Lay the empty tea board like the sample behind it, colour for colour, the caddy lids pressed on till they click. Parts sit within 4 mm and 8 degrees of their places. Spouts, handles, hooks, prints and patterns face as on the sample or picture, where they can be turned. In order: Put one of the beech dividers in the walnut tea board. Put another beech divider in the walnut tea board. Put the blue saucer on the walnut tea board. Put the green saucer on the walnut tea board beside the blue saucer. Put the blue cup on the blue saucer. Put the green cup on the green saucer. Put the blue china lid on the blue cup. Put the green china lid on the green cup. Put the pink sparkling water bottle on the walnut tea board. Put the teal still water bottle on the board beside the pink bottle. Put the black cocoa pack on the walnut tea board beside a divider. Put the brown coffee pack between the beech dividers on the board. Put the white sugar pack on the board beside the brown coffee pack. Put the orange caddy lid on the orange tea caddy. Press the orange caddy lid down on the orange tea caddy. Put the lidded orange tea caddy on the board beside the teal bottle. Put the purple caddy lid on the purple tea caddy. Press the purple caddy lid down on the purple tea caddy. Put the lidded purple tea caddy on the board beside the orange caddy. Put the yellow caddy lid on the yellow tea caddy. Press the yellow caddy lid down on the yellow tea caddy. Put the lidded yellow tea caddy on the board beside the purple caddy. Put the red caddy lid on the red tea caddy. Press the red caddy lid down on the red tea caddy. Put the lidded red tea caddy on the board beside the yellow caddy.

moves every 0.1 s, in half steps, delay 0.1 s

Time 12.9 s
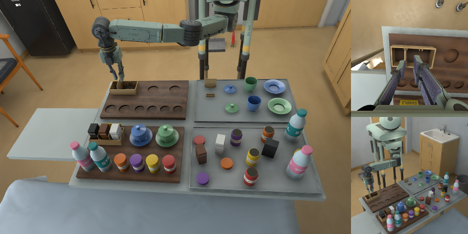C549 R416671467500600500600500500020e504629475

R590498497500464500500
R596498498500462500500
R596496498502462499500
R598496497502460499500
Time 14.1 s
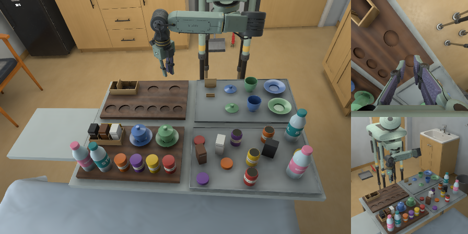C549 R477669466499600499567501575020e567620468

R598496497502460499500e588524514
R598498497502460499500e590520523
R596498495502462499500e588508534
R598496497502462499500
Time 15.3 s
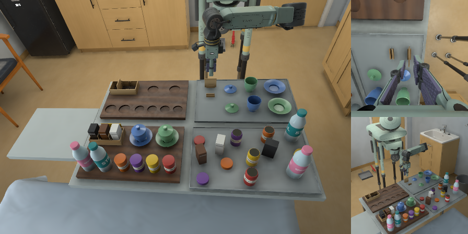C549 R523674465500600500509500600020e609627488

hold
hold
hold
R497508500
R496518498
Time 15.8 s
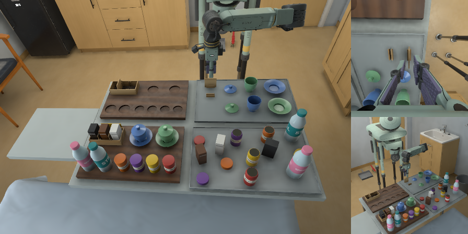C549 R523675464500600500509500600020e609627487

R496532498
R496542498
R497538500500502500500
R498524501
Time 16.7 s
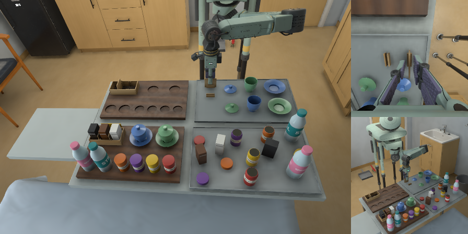C549 R522684464500600500510500600020e610631486

hold
hold
hold
hold
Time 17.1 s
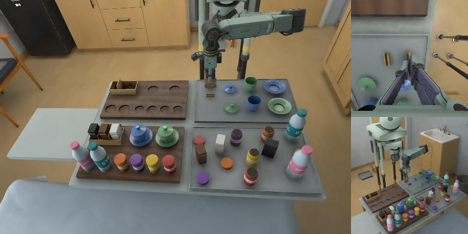C549 R522684464500600500510500600004e610631486

hold
hold
R500496500
R499486498
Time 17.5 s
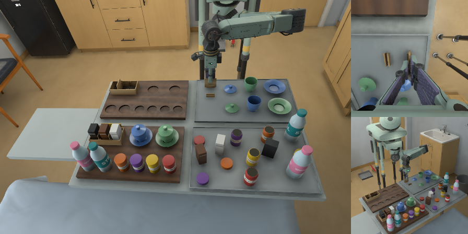C549 R522684464500600500510500600003e610631486

R499472498
R500450500
R496434501500496500500
R478444501500490500500
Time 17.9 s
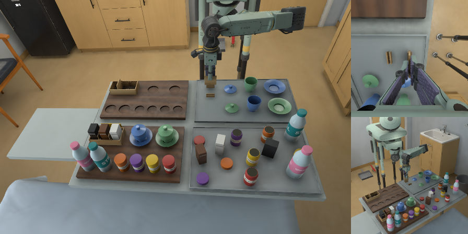C549 R522676464500600500509500600003e608626487

R456468501500482500500
R436486501500472500500
R421492501500464500500e432478459
R414494502500462500500e423494450
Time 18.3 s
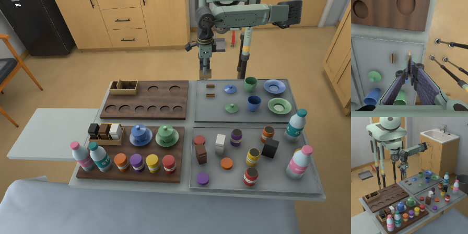C549 R512669464500600500493500600003e597620481

R411496501500462500500e420504450
R412496503498460501500e418504457
R411494504498460501500e418498464
R412492503498460501500e416506465
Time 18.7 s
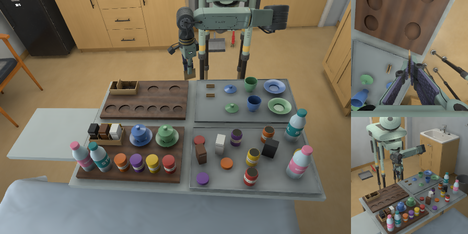C549 R493668465501600500465500594003e579620471

R411494501501460502500e414502472
R411496501501460502500e415490483
R411494501498460501500e415496486
R410492503498460501500e412508486
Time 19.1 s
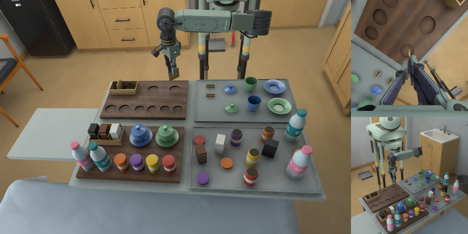C549 R474667465501600501440500580003e561619467

R411494504498462501500e411506491
R414494502498462501500
R412494503498460501500
R414494502498462501500
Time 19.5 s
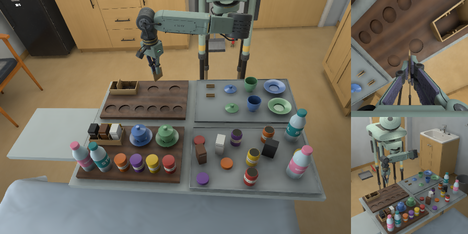C549 R456666466501600500419500559003e542619466

R411494501498462501500
R414492502498462501500
R411492501498460501500
R414494502498462501500
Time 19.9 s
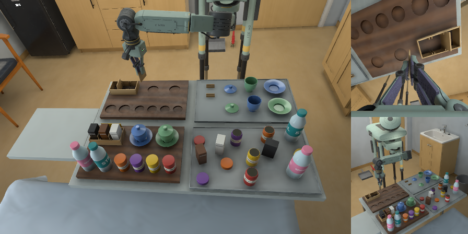C549 R437664466501600500406501534003e523618471

R421498501500464503500
R441510501500472503500
R462524499498482501500
R479532498
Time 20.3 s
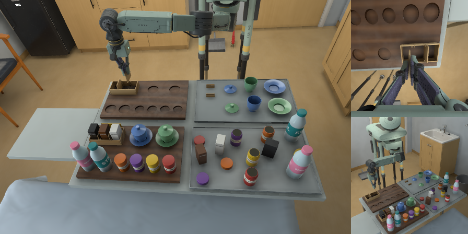C549 R422665467500600500401500511003e510620476

R494528499
R502518499
hold
hold
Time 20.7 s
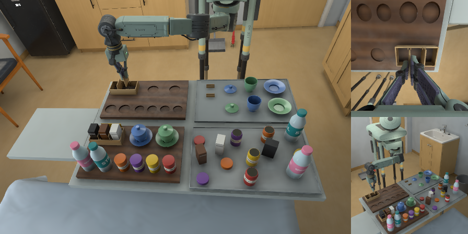C549 R421670466500600500400500510003e510621475

hold
hold
R501514502
R501528502
R500540500
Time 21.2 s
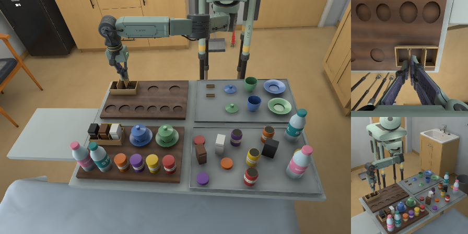C549 R421672466500600500400500510003e510623474

R500544500
R500540500
R502528499
hold
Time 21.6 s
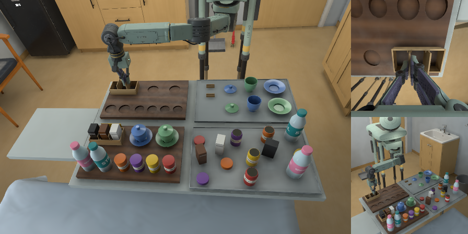C549 R421680466500600500400500510003e511626473

R500504500
hold
hold
R500502500500498500510
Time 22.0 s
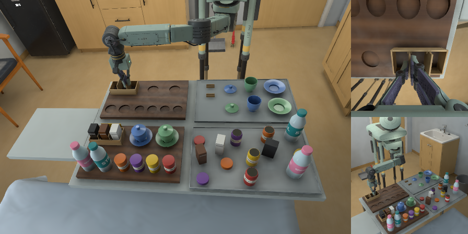C549 R421681466500600500400500510003e511626472

hold
hold
hold
R500496500
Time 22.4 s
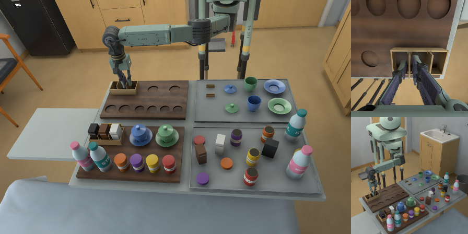C549 R421681466500600500400500509016e511626472

R500484500
R503466500
R510442500
R525428496500498500540
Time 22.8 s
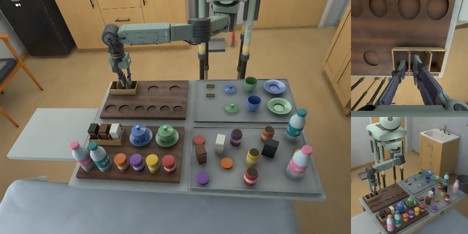C549 R421677466500600500400500509016e511623473

R554426495500494500540
R580444493500492500540e573480478
R598468491502490499540e593498468
R606488491502488499540e601498472
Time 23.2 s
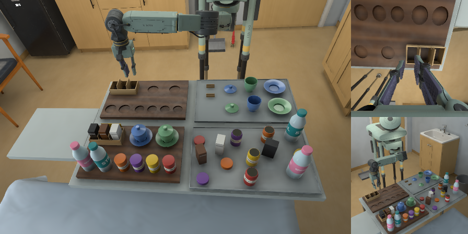C549 R434663465500600499400500505031e525618470

R612498489502488499540
R610498490502490499540
R610500490502490499540e604516485
R613502491502488499540e602528486
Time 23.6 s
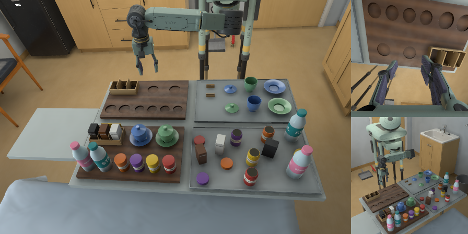C549 R457662463500600499400500497067e549618467

R610502490502488499537e602522496
R612500489502488499500e604510509
R610500490502488499500e602506519
R610500490500488497500e601510525
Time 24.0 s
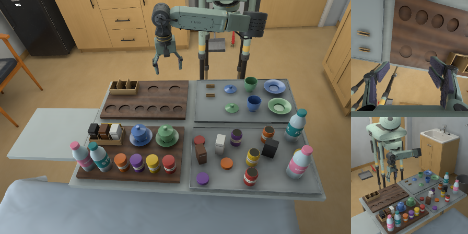C549 R480662461499600500401499488102e571621468

R610500490500488497500
R613500491502488499500e602502543
R610500490502490499500e597500550
R613500491502490499500e594510552
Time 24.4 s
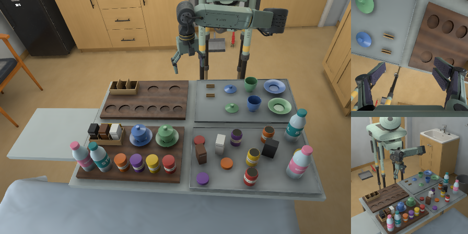C549 R503662459499600500402499479108e593622477

R610500490502488499500e587520553
R607500490502488499500e579524553
R610500490500488497500e575512564
R612498489499488498500e573494581
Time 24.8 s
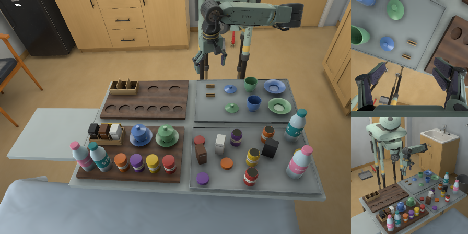C549 R527661458499600500404499471108e611626489

R610498490500490500500e564498579
R610500490502490499500e557502577
R612500489502488499500e551506575
R610500490500488497500e543500575
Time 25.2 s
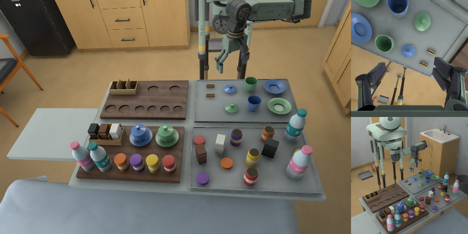C549 R550661456499600500407500464108e624626506

R607504490499488498500e534490579
R610512490499488498500e531498574
R607522490500490500500e530518560
R603536491502490499500e523506560
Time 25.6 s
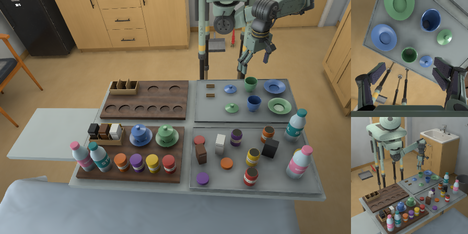C549 R573663454500600500410500456108e631628521

R594552492500490497500e517504557
R580564493499490498500e518520544
R558576494e519538528
R535574496500496500500e514536515
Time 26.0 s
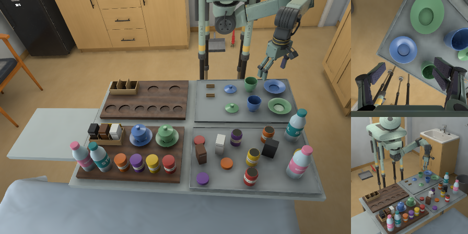C549 R592674452499600500414500450108e635632530

R517556500e509528508
R504532499499500498500e504516502
R500514500
hold
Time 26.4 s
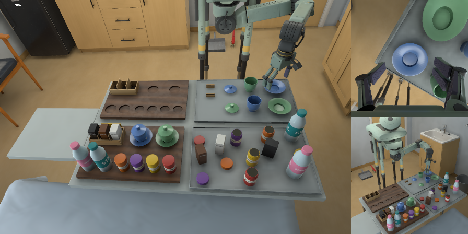C549 R595685452500600500414500449108e636636531

R500500500
R500500500
R500502500
R499506498
R499516498
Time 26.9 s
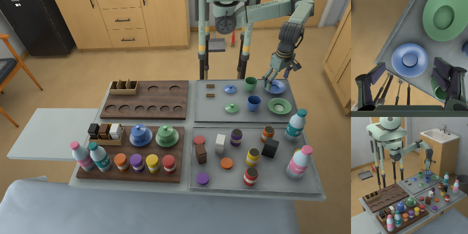C549 R595685452500600500414500449108e636636531

R499528498
R499532498
R500526500
R500516500
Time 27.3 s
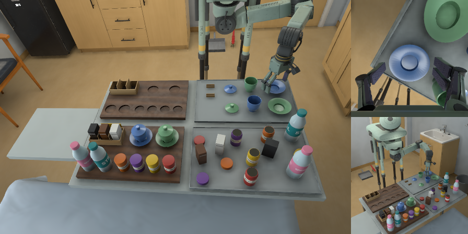C549 R595691451500600500414500449108e636639531

R500508500
hold
hold
R500500500500500500480
hold
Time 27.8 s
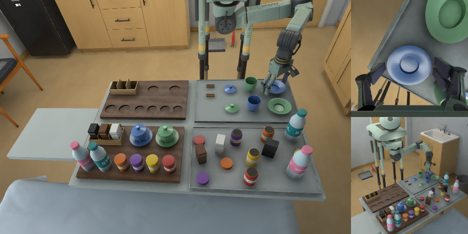C549 R595692451500600500414500449108e637639531

hold
hold
hold
hold
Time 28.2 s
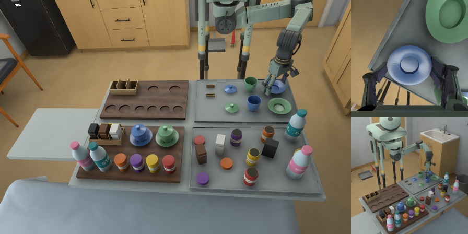C549 R595692451500600500414500449095e637639531

R500496500
R500486500
R500468500
R500444500
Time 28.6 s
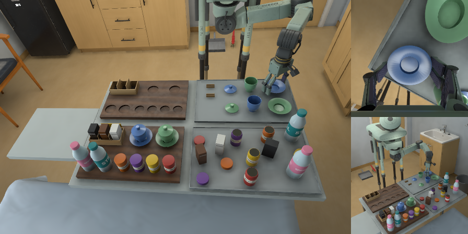C549 R595690451500600500414500449094e636638531

R496428501
R481430502
R461442504
R430458507
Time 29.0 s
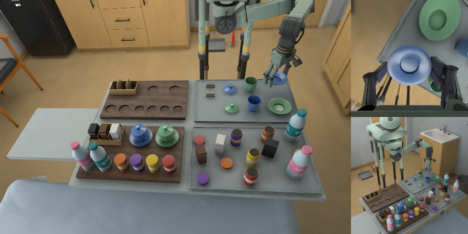C549 R593677452500600500414500449094e634630530

R407468509500498500500
R397480509
R396486508
R394498509e473482443
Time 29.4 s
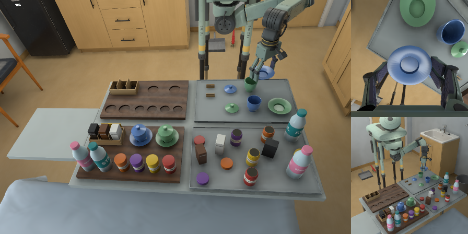C549 R573671453501600500414501448094e629623521

R391506511501498502500
R390510510e464488432
R393508510e461508422
R390508510e455508419
